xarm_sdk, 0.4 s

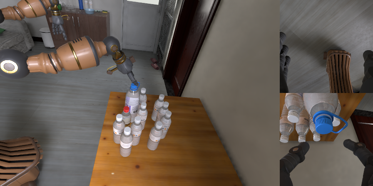R 756 -534 1033, 50 -19 -84, 46 89 7, 59, tips 0 -39 145, 23 103 129, 0 38 147, -23 103 129. L 699 237 1037, 0 0 -100, 0 -100 0, 126, tips 0 76 145, 23 -74 147, 0 -74 147, -23 -74 147. Camera 288 -963 1475, 60 47 -65, 69 -71 11
right.set_servo_cartesian([756.1, -534.1, 1033.4, 175.2, 32.2, 150.2])
right.set_gripper_position(399)
right.move_thumb(0.0, -39.3, 144.8)
right.move_index(23.0, 102.8, 128.8)
right.move_middle(0.0, 37.6, 146.9)
right.move_ring(-23.0, 102.8, 128.8)
left.set_servo_cartesian([699.4, 236.8, 1036.8, -180.0, 0.0, 0.0])
left.set_gripper_position(850)
left.move_thumb(0.0, 75.8, 144.8)
left.move_index(23.0, -74.1, 146.5)
left.move_middle(0.0, -74.1, 146.5)
left.move_ring(-23.0, -74.1, 146.5)

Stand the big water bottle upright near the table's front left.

right.set_servo_cartesian([757.2, -533.4, 1022.2, 175.2, 32.2, 150.2])
right.set_gripper_position(366)
right.move_thumb(0.0, -35.8, 144.8)
right.move_index(23.0, 103.2, 129.4)
right.move_middle(0.0, 34.1, 146.9)
right.move_ring(-23.0, 103.2, 129.4)
left.set_servo_cartesian([699.3, 236.8, 1036.8, -180.0, 0.0, 0.0])
